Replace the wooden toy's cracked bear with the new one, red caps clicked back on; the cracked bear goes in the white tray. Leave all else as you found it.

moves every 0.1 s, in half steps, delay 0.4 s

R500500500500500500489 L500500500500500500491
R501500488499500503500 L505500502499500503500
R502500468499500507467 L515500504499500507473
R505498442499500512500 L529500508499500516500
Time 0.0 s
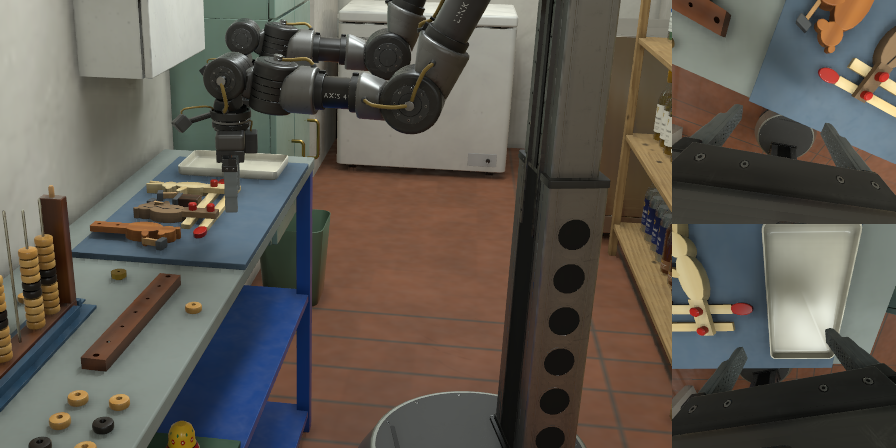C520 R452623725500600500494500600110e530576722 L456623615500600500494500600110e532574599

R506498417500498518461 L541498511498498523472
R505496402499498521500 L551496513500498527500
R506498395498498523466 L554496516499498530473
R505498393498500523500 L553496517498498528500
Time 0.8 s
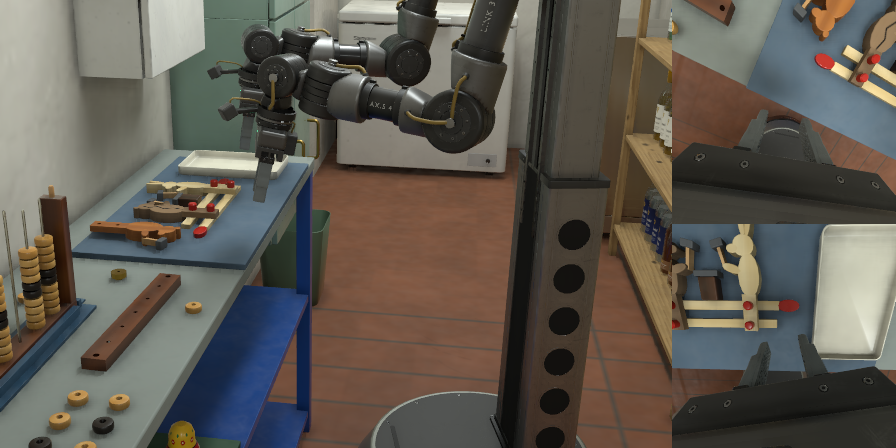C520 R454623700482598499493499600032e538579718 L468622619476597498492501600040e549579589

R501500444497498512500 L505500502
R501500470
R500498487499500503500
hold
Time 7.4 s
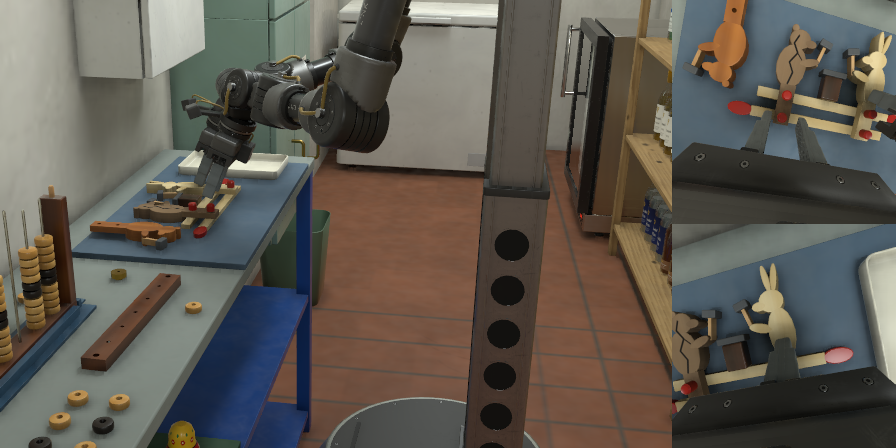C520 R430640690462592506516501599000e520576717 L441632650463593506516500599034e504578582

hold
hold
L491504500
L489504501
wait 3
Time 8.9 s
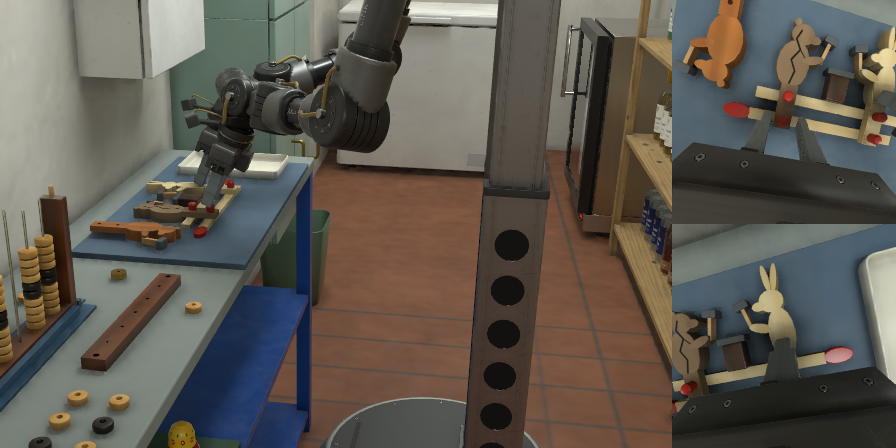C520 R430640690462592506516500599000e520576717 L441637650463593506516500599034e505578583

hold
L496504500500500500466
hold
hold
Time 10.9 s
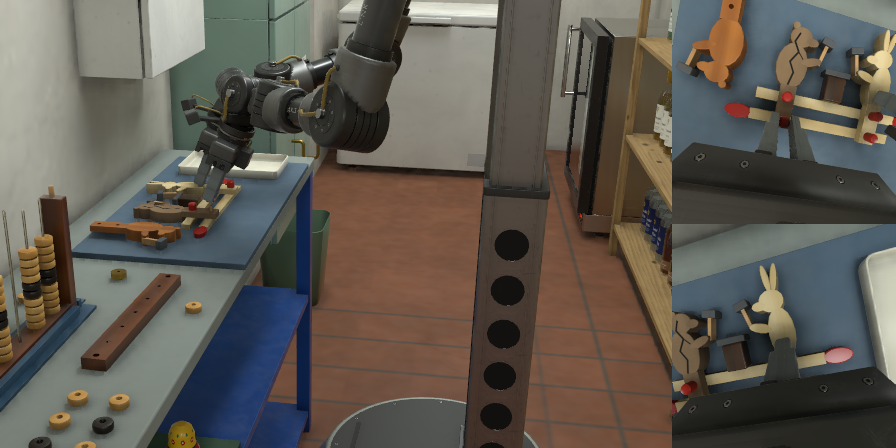C520 R430640690462592506516500599000e520576717 L441634650463593506516500599015e504578583

L532506493
L542516491
L541526489
L526544494
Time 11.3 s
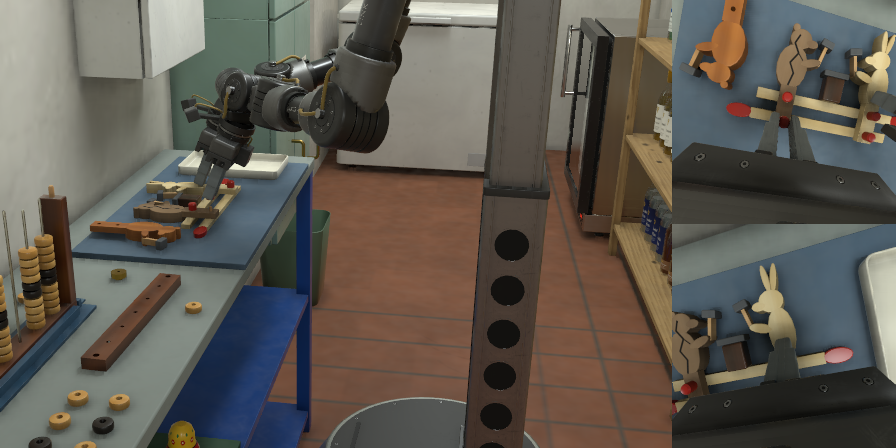C520 R430640690462592506516500599000e520576717 L442633650463593506516500599015e504578582

L508554498
L498548501
L496532502
hold
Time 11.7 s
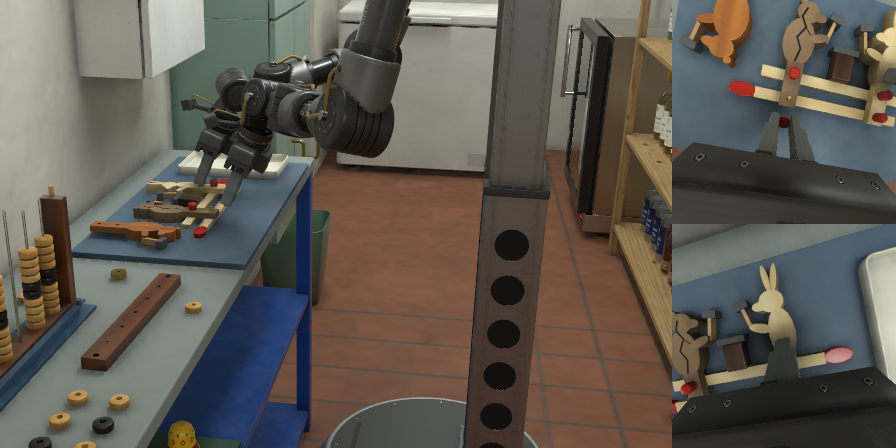C520 R430640690462592506516500599000e520576717 L450638648463592506516500599015e507578577

L496506500
hold
hold
L494504501499498498519
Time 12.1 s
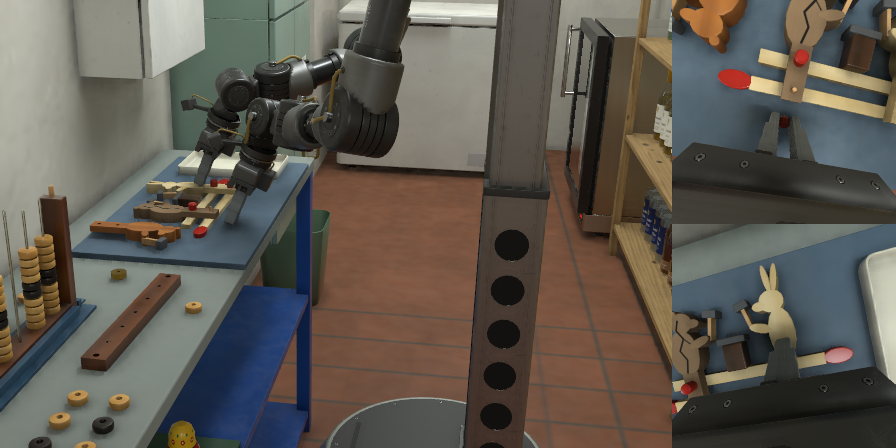C520 R430640690462592506517500599000e520576717 L451645648463593506516500599015e508579578

hold
hold
hold
L496494500
L496480500
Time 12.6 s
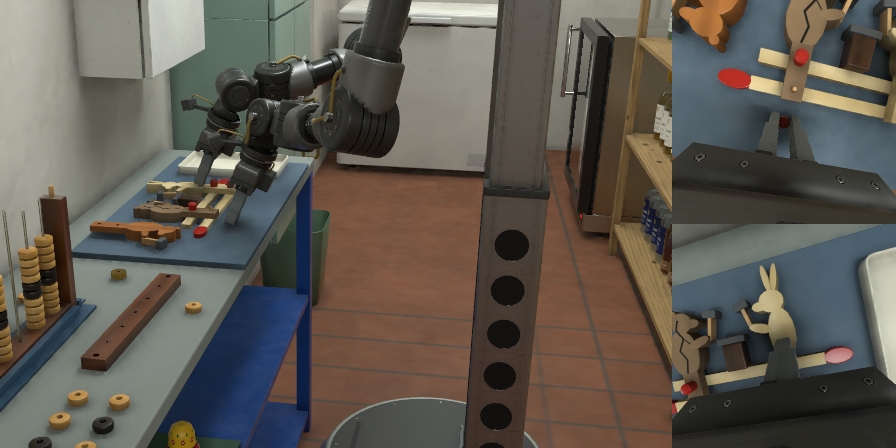C520 R430640690462592506517500599000e520576717 L451645648463593506516500599019e508579579

L494462501
L490446503
L475448503
L451466508
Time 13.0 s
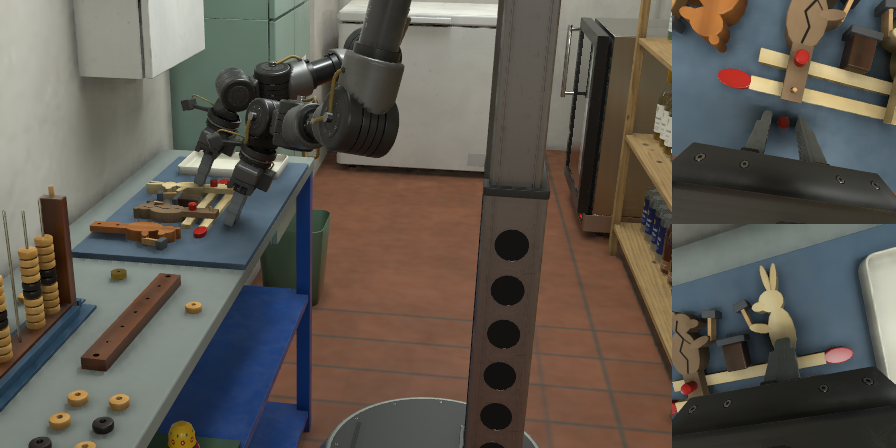C520 R430640690462592506517500599000e520576717 L451644648463593506516500599034e508579579

L433484513
L423496515
L428502513
L446504508
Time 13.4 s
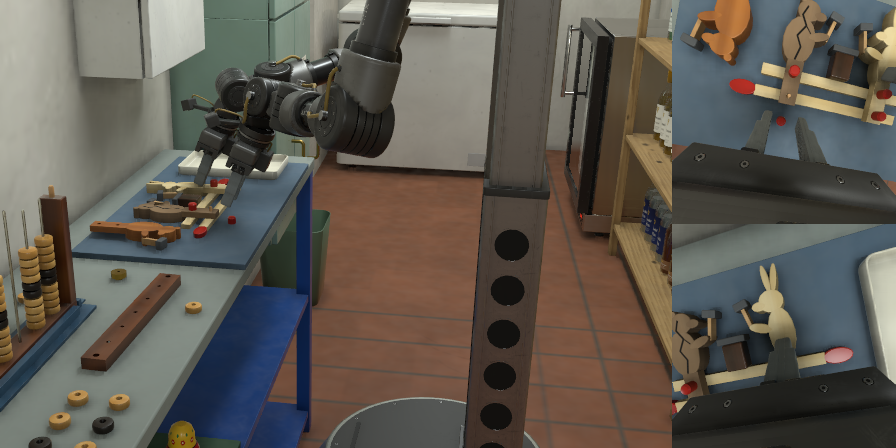C520 R430640690462592506517500599000e520576717 L449634648463593506516500599034e506578577

L467504505
hold
L494504501
hold
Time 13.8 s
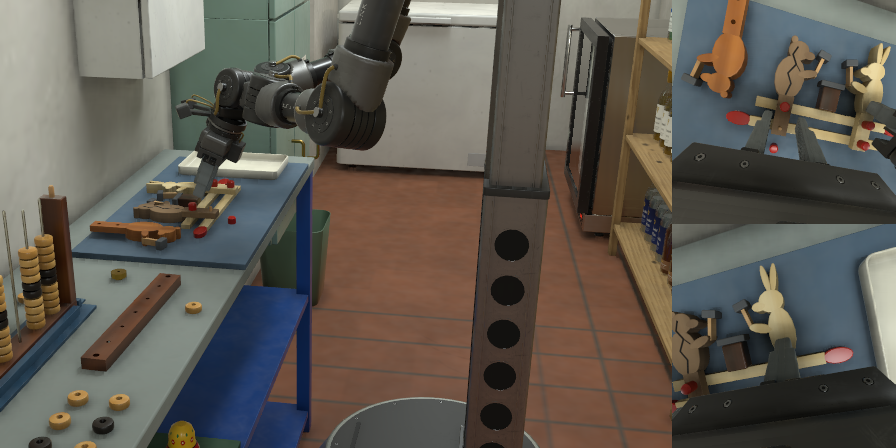C520 R430640690462592506517500599000e520576717 L435632651463593506516500599034e503578587

hold
hold
L496516500
L496528500499502498500
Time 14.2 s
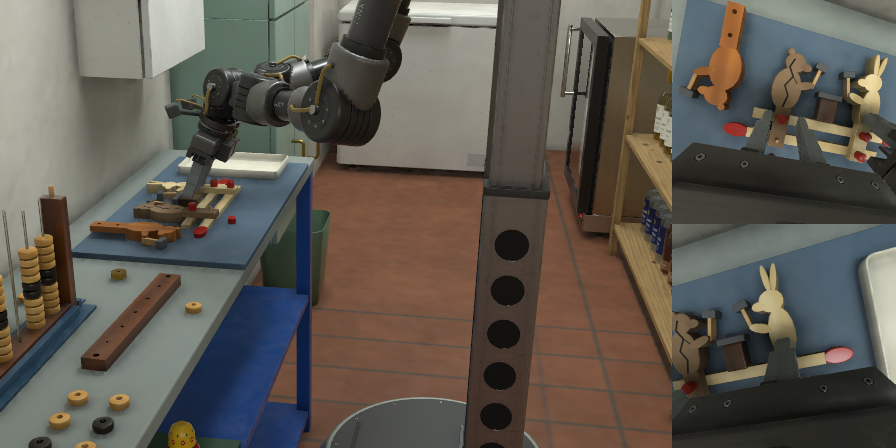C520 R430640690462592506517500599000e520576717 L432632651463593506516500599034e501578589

L496532500
L496530500
L496524500
L496518500
hold
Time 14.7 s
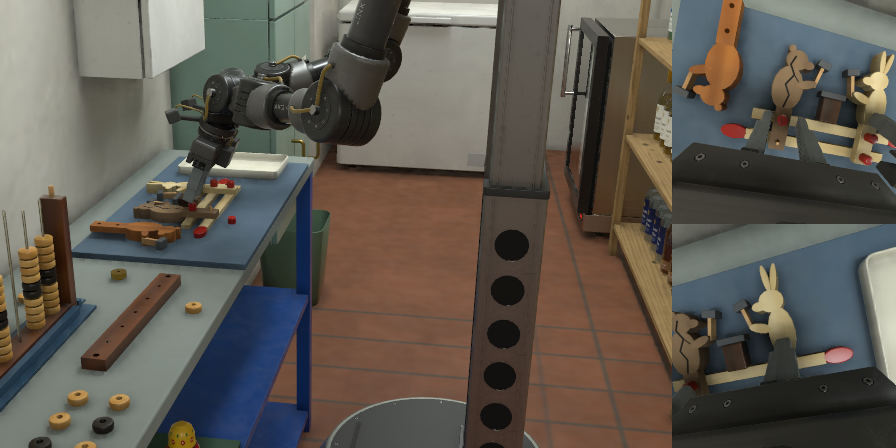C520 R430640690462592506517500599000e520576717 L432635651463593506516500599034e501578589

hold
hold
L495504503500500500466
hold
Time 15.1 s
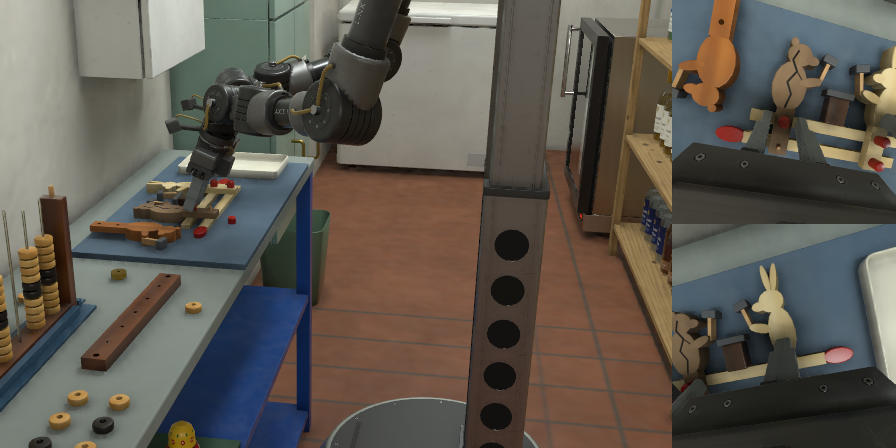C520 R430640690462592506517500599000e520576717 L432639651463593506516500599034e502578590

L496504500
hold
hold
hold
hold
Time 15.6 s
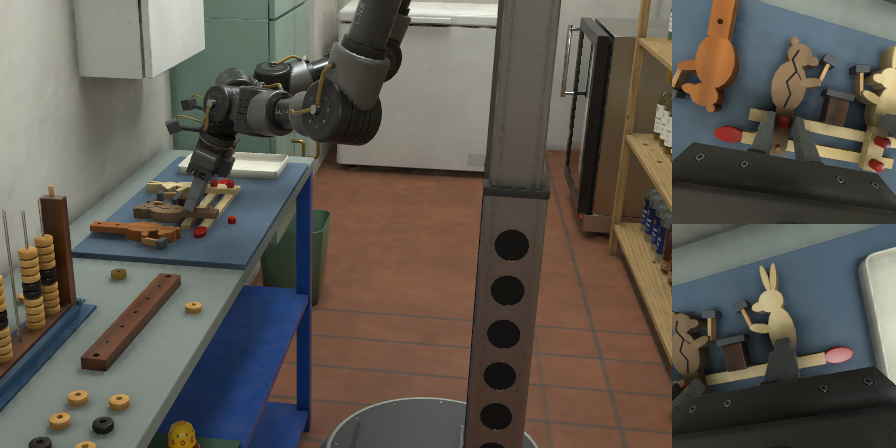C520 R430640690462592506517500599000e520576717 L431639651463593506516500599018e502578590

hold
L496498500
L496492500
L494486501
L494486501
L496482500
L496482500
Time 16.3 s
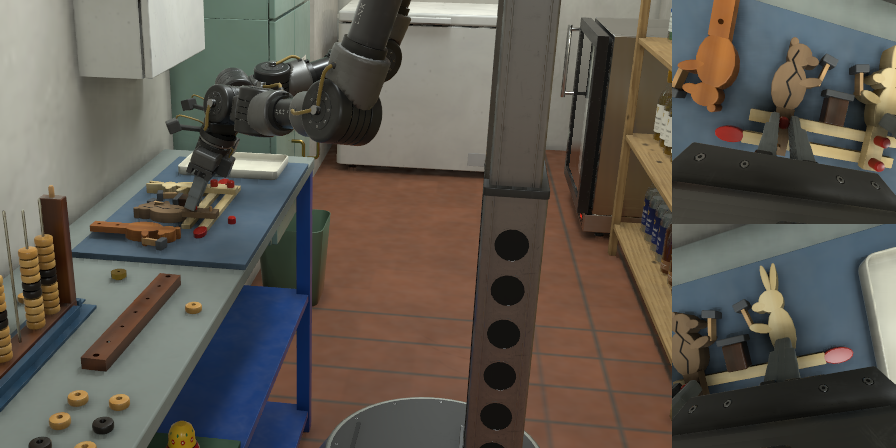C520 R430640690462592506517500599000e520576717 L432638651463593506516500599015e502578590

L496490500
hold
hold
hold
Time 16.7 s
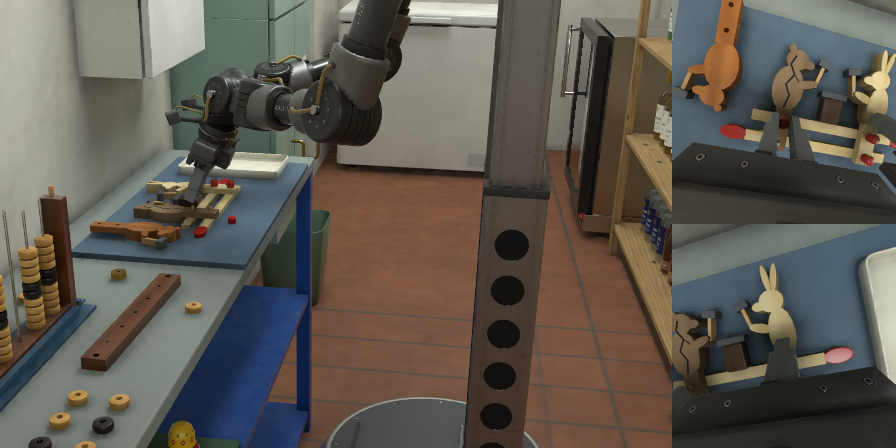C520 R430640690462592506517500599000e520576717 L432634651463593506516500599015e502578589

L507502488
L524502473
L546504453
L558506441
L552516443
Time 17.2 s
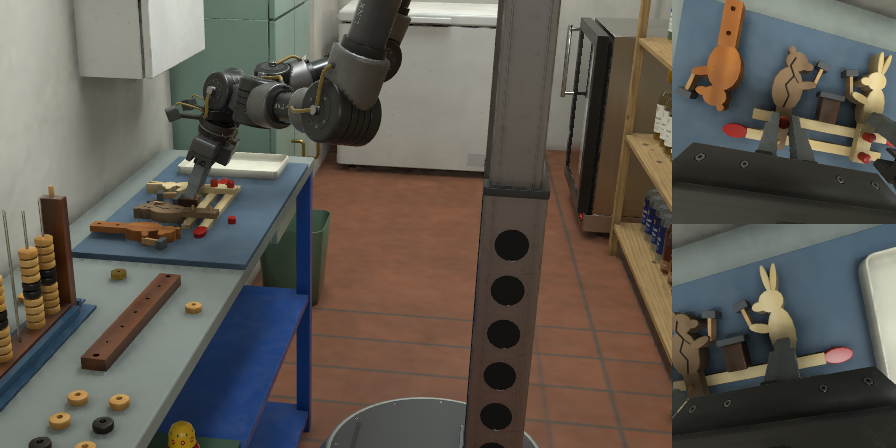C520 R430640690462592506517500599000e520576717 L432633651463593506516500599015e501578589

L539528457e527498447
L520544477
L505554491
L499548498499500498500
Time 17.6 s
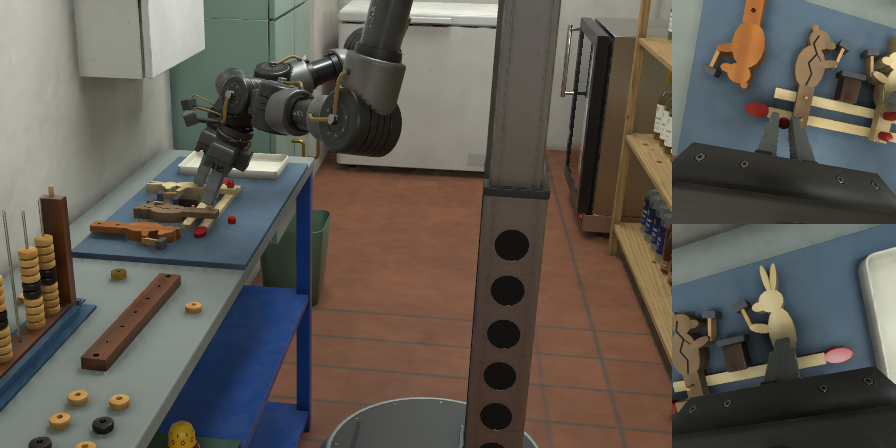C520 R430640690462592506517500599000e520576717 L444634639463593506517500599015e511579575

L498532501
L496516500
hold
hold
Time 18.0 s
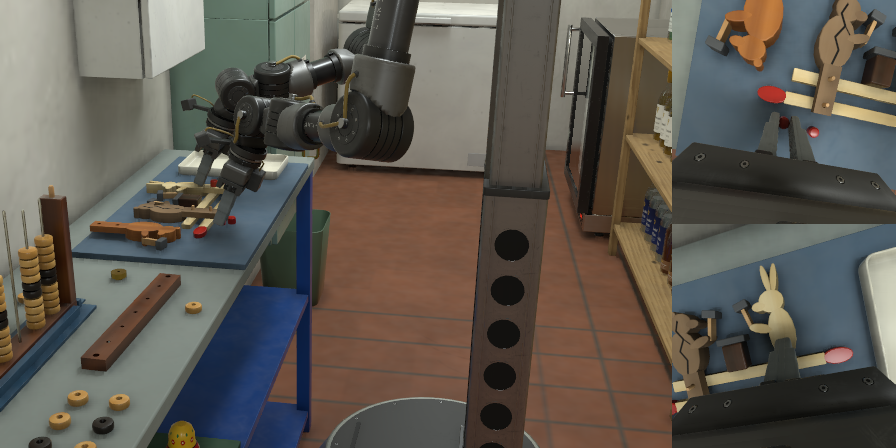C520 R430640690462592506517500599000e520576717 L447643636463593506516501599015e513579572

hold
L496504500500500500519
hold
hold
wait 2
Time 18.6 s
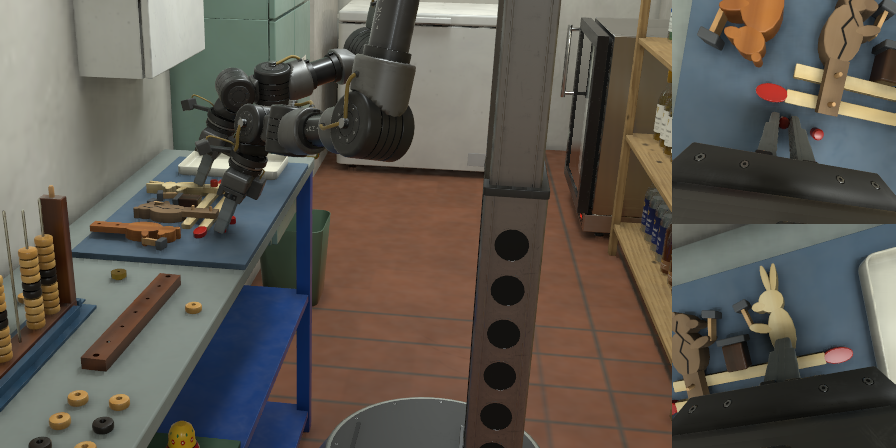C520 R430640690462592506517500599000e520576717 L447645636463593506517501599015e513579572

hold
L496492502
L496472502
L494454501499502498500
